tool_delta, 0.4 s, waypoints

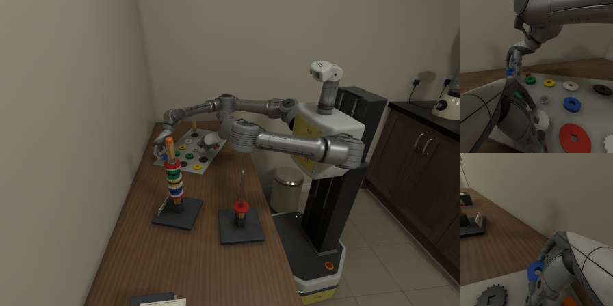R -324 664 1032, 31 87 -39, -79 0 -61, 24, tips 15 23 122, 17 77 123, 7 49 67, -11 47 60. L -110 659 1143, -13 87 48, 96 0 27, 29, tips 14 -19 124, 17 -81 124, 7 -49 67, -11 -46 60. Base. Camera 710, 1 52 85, 100 -2 0

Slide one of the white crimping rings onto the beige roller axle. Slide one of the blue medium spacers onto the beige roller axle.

R648487498502500496485t501514497i502486496m500500500r500499500 L434507359505500490484t501486497i502514496m500500500r500500501 B500500500
